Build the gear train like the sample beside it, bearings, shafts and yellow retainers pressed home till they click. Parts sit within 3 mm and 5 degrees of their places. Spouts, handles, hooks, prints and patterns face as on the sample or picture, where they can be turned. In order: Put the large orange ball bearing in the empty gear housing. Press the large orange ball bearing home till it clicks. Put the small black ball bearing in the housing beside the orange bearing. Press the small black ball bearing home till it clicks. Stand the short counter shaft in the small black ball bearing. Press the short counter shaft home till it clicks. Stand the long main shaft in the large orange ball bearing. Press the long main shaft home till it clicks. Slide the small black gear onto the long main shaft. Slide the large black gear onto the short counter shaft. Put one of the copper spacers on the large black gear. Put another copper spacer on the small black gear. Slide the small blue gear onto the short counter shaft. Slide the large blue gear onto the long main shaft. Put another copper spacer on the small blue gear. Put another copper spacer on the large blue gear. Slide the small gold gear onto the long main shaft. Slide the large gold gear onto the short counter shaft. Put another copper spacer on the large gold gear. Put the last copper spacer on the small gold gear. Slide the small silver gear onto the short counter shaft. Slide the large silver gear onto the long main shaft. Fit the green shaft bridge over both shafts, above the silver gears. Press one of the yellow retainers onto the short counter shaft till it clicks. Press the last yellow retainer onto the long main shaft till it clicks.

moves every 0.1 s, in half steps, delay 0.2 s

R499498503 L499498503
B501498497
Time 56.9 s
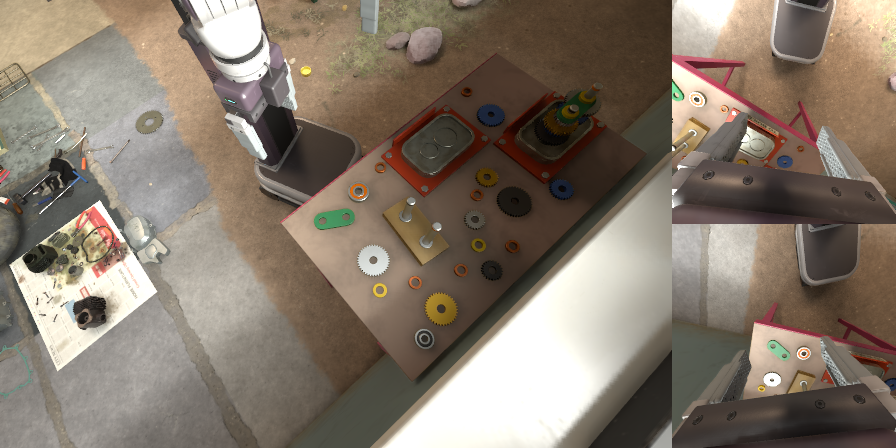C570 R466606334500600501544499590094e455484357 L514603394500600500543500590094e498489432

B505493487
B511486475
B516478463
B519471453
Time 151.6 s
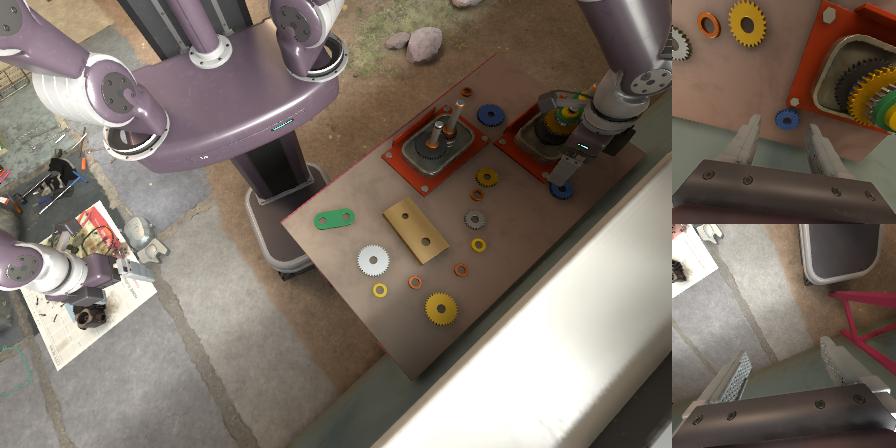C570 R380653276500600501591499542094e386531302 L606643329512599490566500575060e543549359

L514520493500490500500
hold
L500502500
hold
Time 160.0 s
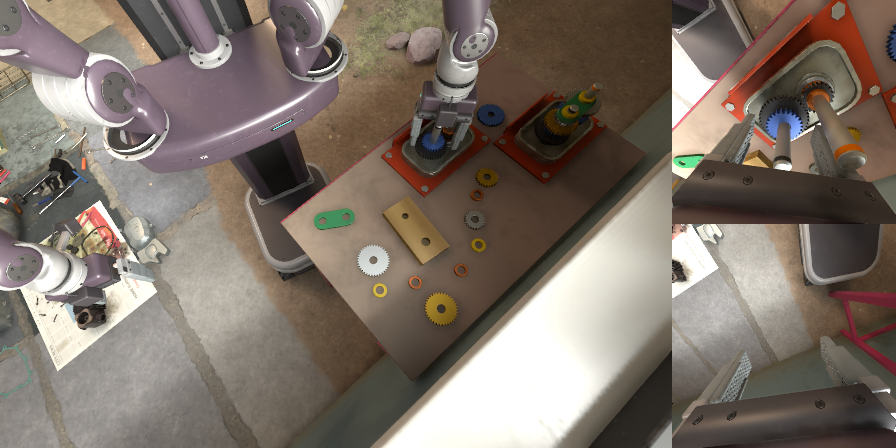C570 R380653277500600501591499542094e386531302 L543644350498599486599500483076e514527371

L523426516503494501500
L544424531504492499500
L562432543506490501500
L577446552506490501500
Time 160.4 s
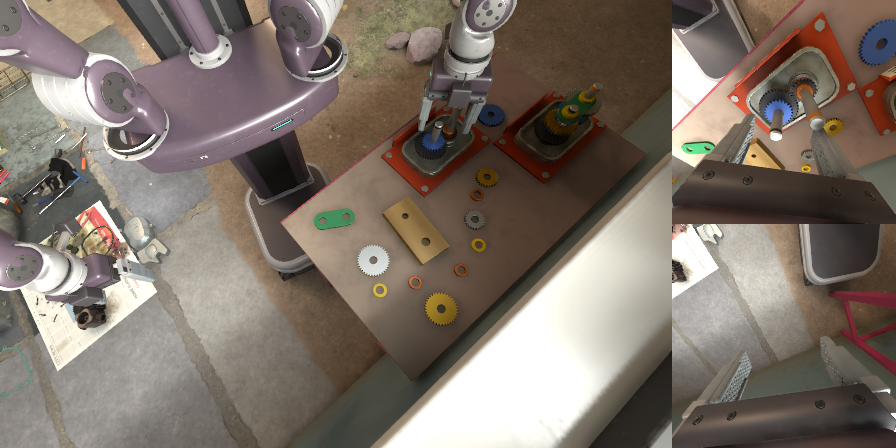C570 R380653277500600501591499542094e386531302 L546631353499599487599499486076e508521374

L585462556507490500500
L589478559506490498500
L587498560506490498500
L580530555507490500500
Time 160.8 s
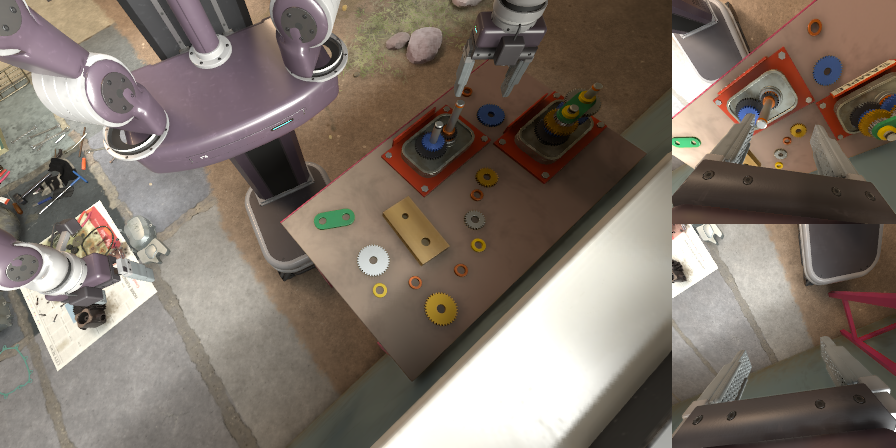C570 R380653277500600501591499542094e386531302 L563621364499600491600500494076e510519378

L568558549509492499500
L548582536508490497500
L530594523506490498500
L514588514505492497500
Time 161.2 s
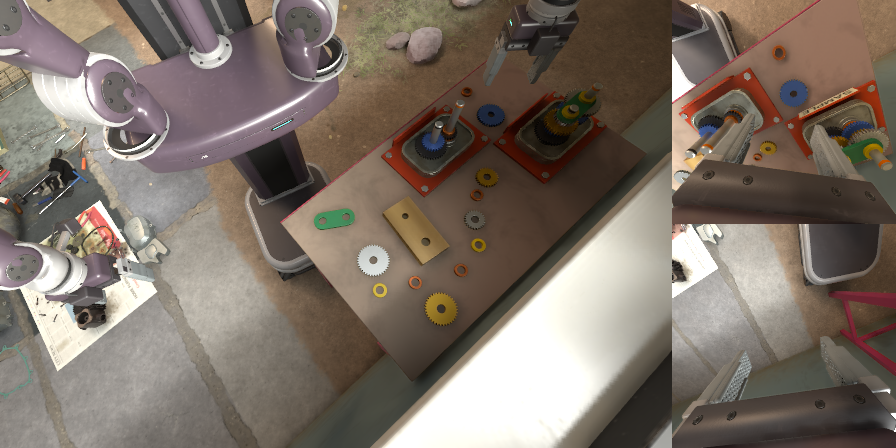C570 R380653277500600501591499542094e386531302 L580629375500600496600500501076e525527381

L504574507505494497500
L499550503503496498500
L498530501502498499500
L498514501
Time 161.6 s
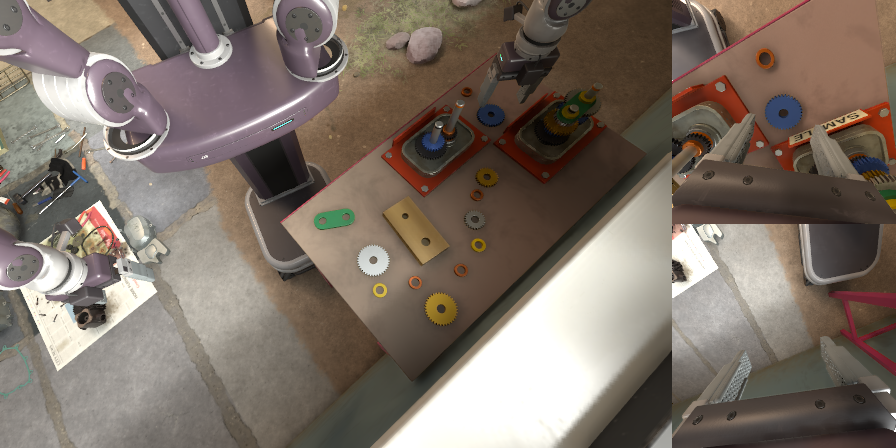C570 R380653277500600501591499542094e386531302 L583647377500600499600500507076e536538381

hold
hold
hold
hold
hold
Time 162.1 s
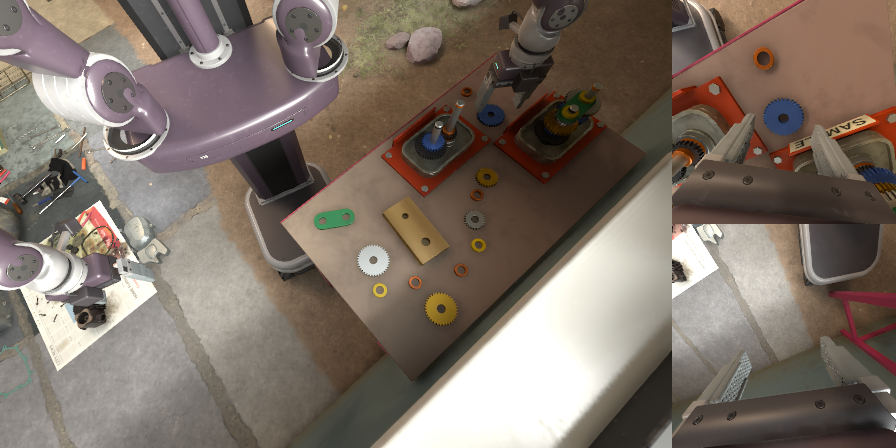C570 R380653277500600501591499542094e386531302 L583650377501600500600499508076e538540380

L498498501
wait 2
L498510501500504500500
L498522501500510500500
L498530501500508500500
L498530501500506500500
L498524501
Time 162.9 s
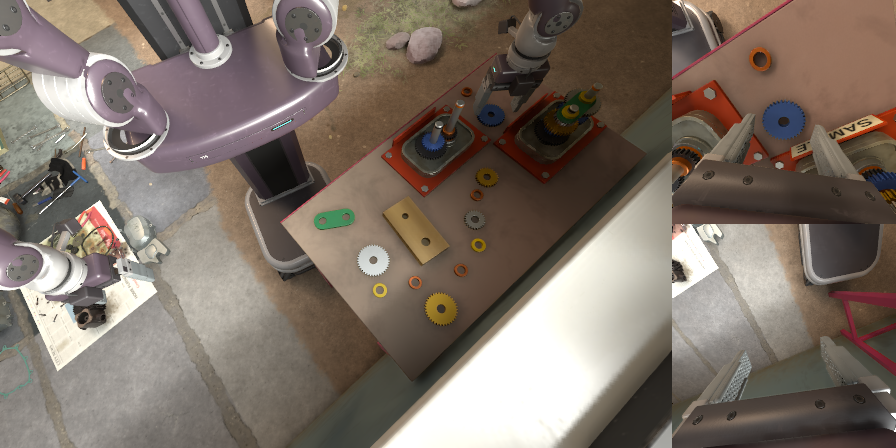C570 R380653277500600501591499542094e386531302 L583654378500600500600500503076e539542380

L498514501
hold
hold
hold
